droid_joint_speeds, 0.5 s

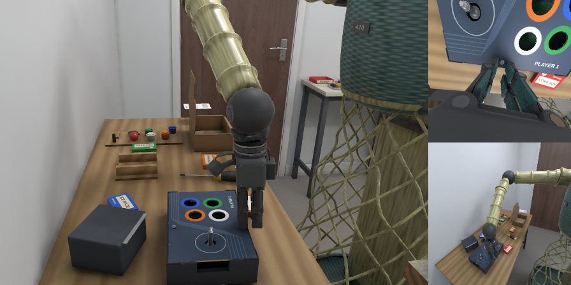R joints 94 0 56 93 -83 -55 -69, 603 217 83, -6 2 -100, -38 -92 0, 18. Torso joints 816. Base. Camera 894 747 495, -33 -86 -38, -94 35 3

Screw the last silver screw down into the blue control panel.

[-0.03, 0.01, 0.02, -0.01, -0.04, -0.16, -1.93, 0.84, 0.004, 0.000, 0.000, 0.000]
